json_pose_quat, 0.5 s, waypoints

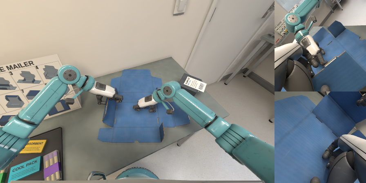R 452 -41 -1, 1 0 -100, 9 100 0, 30, tips 16 16 107, 16 78 107, 6 44 74. L 435 123 110, 1 -9 -100, -6 99 -9, 30, tips 16 -16 107, 16 -78 107, 6 -44 74. Base. Head 0 52. Camera 138 0 582, 62 0 -79, 0 -100 0
{"right": {"position": [0.452, -0.041, -0.001], "rotation": [0.006, 0.045, 0.999, 0.001], "gripper": 0.030, "thumb": [0.016, 0.016, 0.107], "index": [0.016, 0.078, 0.107], "middle": [0.006, 0.044, 0.074]}, "left": {"position": [0.435, 0.123, 0.110], "rotation": [0.003, -0.030, 0.998, -0.046], "gripper": 0.030, "thumb": [0.016, -0.016, 0.107], "index": [0.016, -0.078, 0.107], "middle": [0.006, -0.044, 0.074]}, "base": [0.000, 0.000, 0.000], "head": [0.000, 0.908]}

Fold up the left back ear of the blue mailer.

{"right": {"position": [0.451, -0.042, -0.017], "rotation": [0.002, 0.042, 0.999, 0.003], "gripper": 0.031, "thumb": [0.013, 0.016, 0.108], "index": [0.015, 0.080, 0.109]}, "left": {"position": [0.437, 0.081, 0.112], "rotation": [0.002, -0.030, 0.998, -0.047], "gripper": 0.029}}
